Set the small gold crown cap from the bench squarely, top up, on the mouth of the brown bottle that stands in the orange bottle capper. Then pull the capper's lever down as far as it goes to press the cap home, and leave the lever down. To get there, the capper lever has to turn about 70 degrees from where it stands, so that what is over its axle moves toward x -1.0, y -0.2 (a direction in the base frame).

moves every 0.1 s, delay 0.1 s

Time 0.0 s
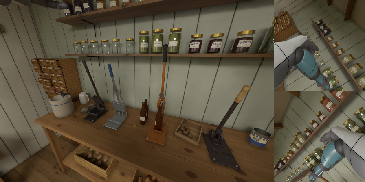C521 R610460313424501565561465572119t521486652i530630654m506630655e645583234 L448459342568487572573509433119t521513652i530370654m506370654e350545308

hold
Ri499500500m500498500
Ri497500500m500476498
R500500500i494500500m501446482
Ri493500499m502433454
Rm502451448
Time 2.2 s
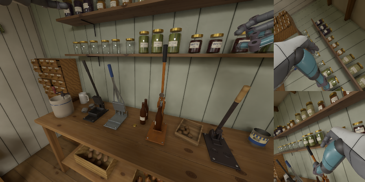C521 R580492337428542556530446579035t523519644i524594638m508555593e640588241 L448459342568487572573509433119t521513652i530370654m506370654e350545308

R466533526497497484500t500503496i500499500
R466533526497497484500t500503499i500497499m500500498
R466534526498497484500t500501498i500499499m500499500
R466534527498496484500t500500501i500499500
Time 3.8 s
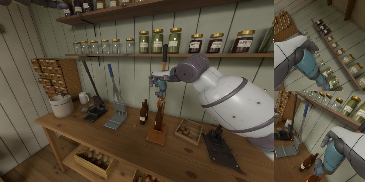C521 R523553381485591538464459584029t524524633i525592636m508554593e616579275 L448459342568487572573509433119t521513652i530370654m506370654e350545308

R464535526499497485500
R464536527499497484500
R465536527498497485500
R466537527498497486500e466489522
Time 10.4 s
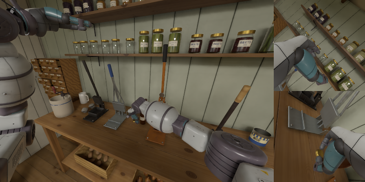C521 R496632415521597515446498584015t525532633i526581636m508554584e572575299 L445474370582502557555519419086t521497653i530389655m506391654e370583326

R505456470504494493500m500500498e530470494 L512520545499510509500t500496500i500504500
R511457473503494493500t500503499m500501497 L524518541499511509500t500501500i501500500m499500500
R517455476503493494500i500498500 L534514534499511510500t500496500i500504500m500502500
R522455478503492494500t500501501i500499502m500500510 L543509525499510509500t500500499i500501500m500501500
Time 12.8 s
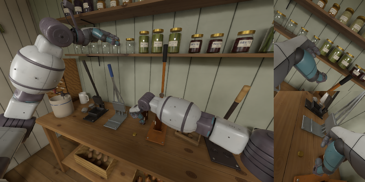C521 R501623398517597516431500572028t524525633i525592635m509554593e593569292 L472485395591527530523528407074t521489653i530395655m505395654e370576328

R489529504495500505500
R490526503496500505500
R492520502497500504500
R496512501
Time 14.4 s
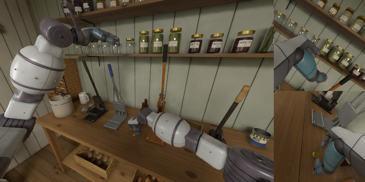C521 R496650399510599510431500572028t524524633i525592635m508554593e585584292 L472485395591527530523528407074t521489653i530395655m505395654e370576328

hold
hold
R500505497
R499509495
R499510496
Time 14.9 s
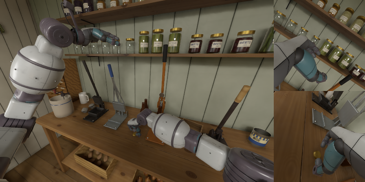C521 R496651399510599510431500572028t524524633i525592635m509554593e585585292 L472485395591527530523528407074t521489653i530395655m505395654e370576328

R500508499
hold
R500502500
hold
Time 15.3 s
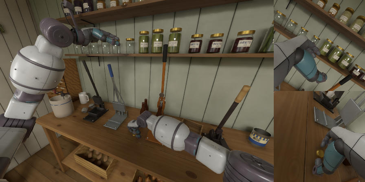C521 R495654398510599510431500572028t524524633i525592635m509554593e585587291 L472485395591527530523528407074t521489653i530395655m505395654e370576328

hold
R500501500
R500502500
hold
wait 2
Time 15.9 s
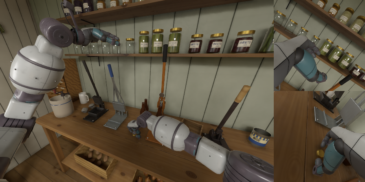C521 R495654398510599510431500572028t524524633i525592635m508554593e585588291 L472485395591527530523528407074t521489653i530395655m505395654e370576328

R500501500
R500502500
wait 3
R500501500
R500502500
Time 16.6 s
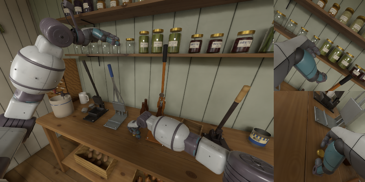C521 R495655398510599510431500572028t524524633i525592635m508554593e585588291 L472485395591527530523528407074t521489653i530395655m505395654e370576328

hold
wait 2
R500501500
R500502500
hold
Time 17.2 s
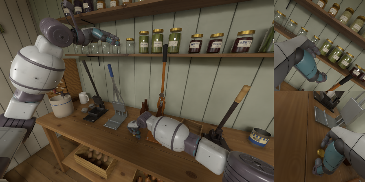C521 R495656398510599510431500572028t524524633i525592635m509554593e585588291 L472485395591527530523528407074t521489653i530395655m505395654e370576328

hold
R500501501t500503500i500497501
R500501503t500504500i500496501
R500501504t500504500i500496501
Rt500504500i501495500
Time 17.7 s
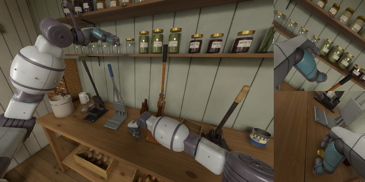C521 R495656399510599510431500572025t524526633i525589635m509554593e584588291 L472485395591527530523528407074t521489653i530395655m505395654e370576329

R501501502t500503500i501495500
Rt500503500i501495500
Rt500503500i500496500
R500501500t500503500i500496501
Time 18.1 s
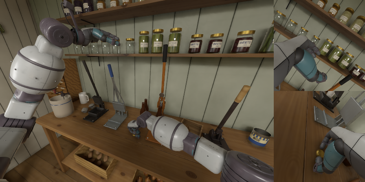C521 R495656399510599510431500572018t524531633i526584635m508554593e584588291 L472485395591527530523528407074t521489653i530395655m505395654e370576328

Rt500499499i500499500
Rt500501499i500498499m500500497
Rm500499496
Rt500504499i500497499
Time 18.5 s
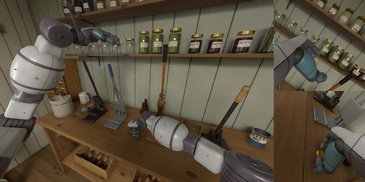C521 R495656400510599510431500572018t524530633i526582635m509554592e584588292 L472485395591527530523528407074t521489653i530395655m505395654e370576329

Rm500500496
Rm500500496
Rm500500496
Ri501496499m500500496
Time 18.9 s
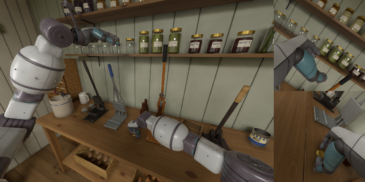C521 R495656400510599510431500572017t524531634i526583635m509554587e584588292 L472485395591527530523528407074t521489653i530395655m505395654e370576329

R500500500
R500494500m500501497 L504500501500501501500
R500486500 L507500502
R501477500e506485503 L511500502500502501500
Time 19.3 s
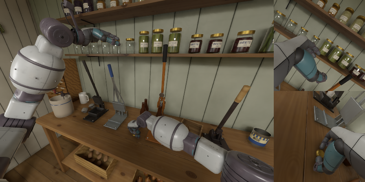C521 R495655399510599510431500572016t524532634i526583635m509554583e584588291 L473485395591527530522528407074t521489653i530395655m505395654e370575329

R503471499501500499500e509481502 L515501502499502502500
R507462496503499496500e514477500 L518501503499503503500
R510456493505498495500e518473498 L520500504500503503500
R512453491506497494500e520470497 L524502504500504503500
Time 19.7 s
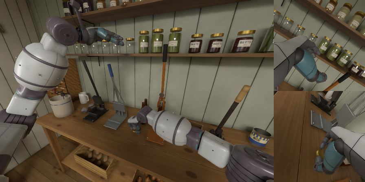C522 R497643398513598512431500572017t524532633i526583635m509555582e588581292 L479485396592530527518528406074t521489653i530395655m505395654e371571330

R512452491506497494500e519469497 L526501504500504503500
R513452492506497493500e518470496 L525502505499504503500
R515453492506497493500e518470495 L525501506499504503500
R517453493506497494500e519470493 L525501505500504504500
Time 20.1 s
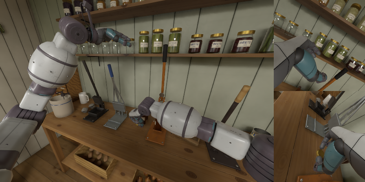C521 R502623395520595522428499569017t524532633i526583635m509555582e596568291 L489486398591535521512528405074t521489653i530395655m505395654e379570337

R520453493505496495500e519471491 L526501504500504504500
R524453495505496495500e520472489 L526500504500504503500
R527454495505496496500e520473488 L526500504500504503500
R530457496504496496500e521476486 L526502505499503504500
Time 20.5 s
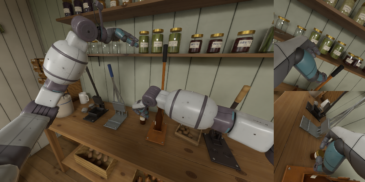C521 R511602393527591532424499565017t524532633i526583635m509555582e605556287 L500487400591539515504528404074t521489653i530395655m505395654e389569344

R533456498504496496500e521476484 L525500505499503504500
R535459498503496497500e521479483 L525501505500504503500
R537462501502496498500e520482483 L525500504500504503500
R541473509499495500500e515491487 L523501504500503503500
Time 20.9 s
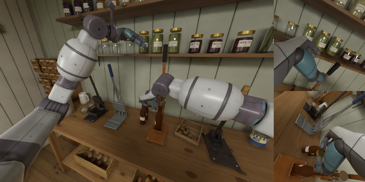C522 R525584392529587540420499560017t524532633i526583635m509555582e614546280 L511487401589545510497527404074t521489653i530395655m505395654e399567349

R545484518496495502500e509499492 L520500504500503503500
R544499525493496504500e502508498 L517501505499503502500
R539508527492497505500e495512505 L515502504499502502500
R530510523493498505500e492511508 L510501503500501501500
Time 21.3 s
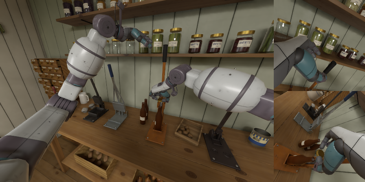C521 R542576399524590537416500554017t524532633i526583635m509555582e618545277 L520488403587549505491526404074t521489653i530395655m505395654e407565353

R521507516495499503500e492507507 L506500501500501501500
R510502508e495503504 L503499499
R502500502500500500500e498500502
R500501499500500500500
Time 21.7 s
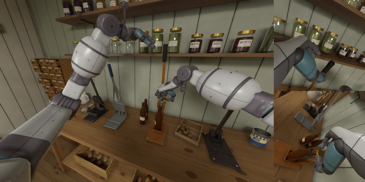C522 R551579405519593531415500552017t524532633i526583635m509555582e615548279 L523488403587550504489526404074t521489653i530395655m505395654e410564354

hold
hold
hold
R497507504498500501500 L500500500
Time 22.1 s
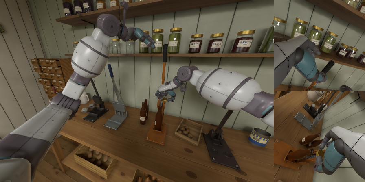C521 R552580405518593531415500552017t524532633i526583635m509555582e615548279 L523488403587550504489526404074t521489653i530395655m505395654e410564354

R493515508495500503500
R489525513493500504500
R488529516492500505500
R490528514493500504500
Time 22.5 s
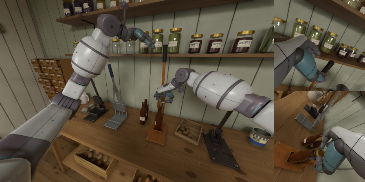C521 R549585408515596525415500552017t524532633i526583635m509555582e610552283 L523488403586550504489526404074t521489653i530395655m505395654e411564355

R494523508496500503500e486510510
R497516503e495506503
R500511500
R500508499
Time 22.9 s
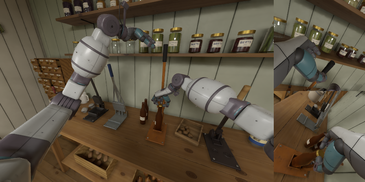C522 R546596412511598518415500552017t524532633i526583635m509555582e604556287 L523488403587550504489526404074t521489653i530395655m505395654e411564354

R500508500
hold
hold
hold
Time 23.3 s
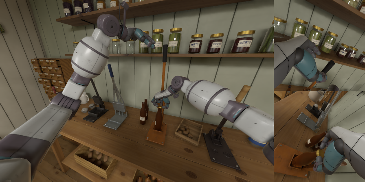C522 R546598412511598518415499552017t524532633i526583635m509555582e604558287 L523488403587550504489526404074t521489653i530395655m505395654e410564354

hold
R500502500
R500503500
hold
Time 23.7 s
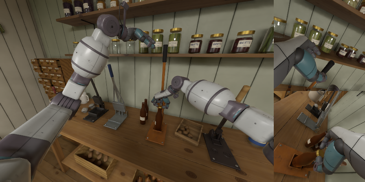C521 R546598412511598518415499552017t524532633i526583635m509555582e604558287 L523488403587550504489526404074t521489653i530395655m505395654e410564355

hold
hold
hold
hold
